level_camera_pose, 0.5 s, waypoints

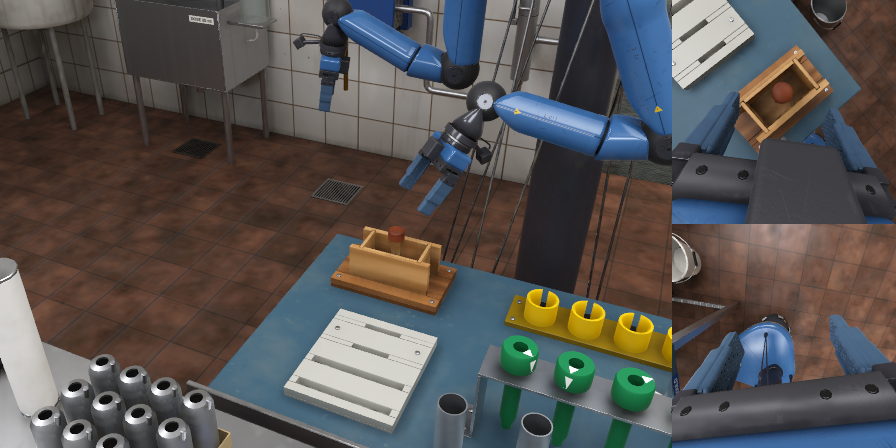R -28 687 1669, -13 99 5, 9 -3 100, 94. L 155 684 1166, -55 82 -15, -26 0 97, 94. Base. Camera 891, 0 54 84, 100 1 0
R493672667487599505509497600094 L539671542445582485474500597094 B500500500

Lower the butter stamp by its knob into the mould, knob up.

L539670542445582485474500597094
